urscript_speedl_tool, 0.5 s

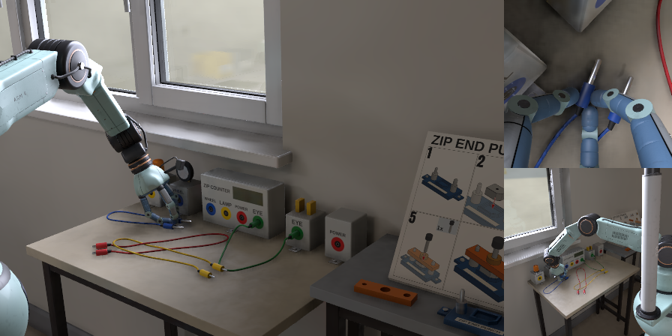R -230 640 1601, 44 89 -11, -40 8 -91, 12, tips 0 -20 146, 10 6 147, -7 7 142. Base. Camera 653, -1 30 95, 100 3 0

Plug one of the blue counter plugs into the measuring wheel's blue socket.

speedl(in_tool([0.017, -0.003, -0.032, 0.00, 0.00, 0.00]), a=5)
rq_move(200)
set_thumb([0.000, 0.067, -0.045])
set_index([-0.068, -0.040, -0.072])
set_middle([0.077, -0.044, -0.063])
set_base([0.000, 0.000, 0.000])
